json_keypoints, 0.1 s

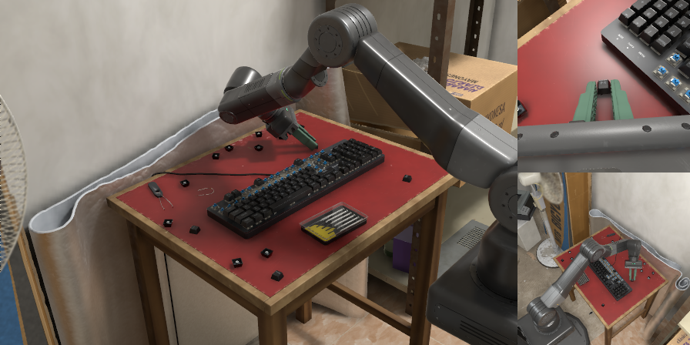R 652 -115 17, -46 -53 -71, -75 66 1, 17. Base. Camera -246 918 710, 63 -60 -49, -71 -71 -5
{"arm": {"points": [707.7, -52.4, 102.4, 666.0, -127.7, 16.7, 637.9, -103.2, 17.0]}, "base": [0.0, 0.0, 0.000]}

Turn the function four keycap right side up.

{"arm": {"points": [707.6, -52.4, 102.6, 671.8, -132.6, 16.7, 632.3, -98.3, 17.1]}, "base": [-0.1, 0.2, 0.000]}
